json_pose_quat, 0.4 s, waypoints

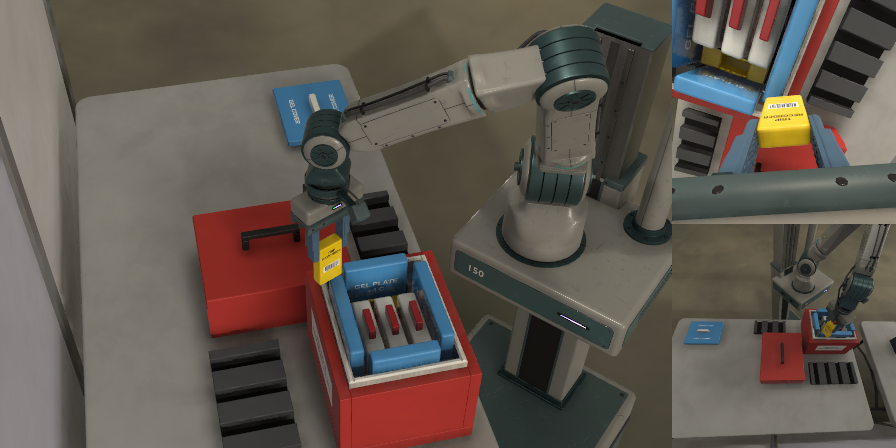R 423 -217 310, 1 -1 -100, 97 -25 1, 46. Base. Camera 1238 435 1391, -56 -44 -70, -61 79 -1
{"arm": {"position": [0.423, -0.217, 0.310], "rotation": [0.007, 0.790, 0.614, 0.003], "gripper": 0.046}, "base": [0.000, 0.000, 0.000]}

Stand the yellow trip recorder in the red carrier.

{"arm": {"position": [0.356, -0.156, 0.304], "rotation": [0.005, 0.905, 0.424, 0.000], "gripper": 0.036}}
